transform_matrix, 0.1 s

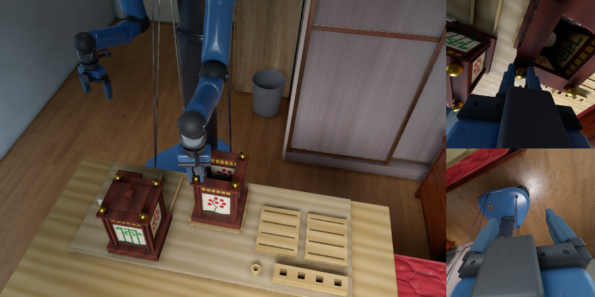R 310 -226 973, 1 0 -100, 0 -100 0, 94. L 563 335 1002, 0 0 -100, -41 91 0, 24. Base. Camera 1237 724 1940, -63 -28 -72, -40 92 0
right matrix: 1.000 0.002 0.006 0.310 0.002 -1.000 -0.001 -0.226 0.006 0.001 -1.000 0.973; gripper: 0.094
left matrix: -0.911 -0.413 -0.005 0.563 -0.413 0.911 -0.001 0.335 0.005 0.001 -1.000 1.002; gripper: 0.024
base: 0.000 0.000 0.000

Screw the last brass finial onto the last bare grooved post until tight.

right matrix: 1.000 0.002 0.005 0.310 0.002 -1.000 -0.001 -0.226 0.005 0.001 -1.000 0.973
left matrix: -0.907 -0.420 -0.005 0.562 -0.420 0.907 -0.002 0.335 0.005 0.000 -1.000 0.999; gripper: 0.039
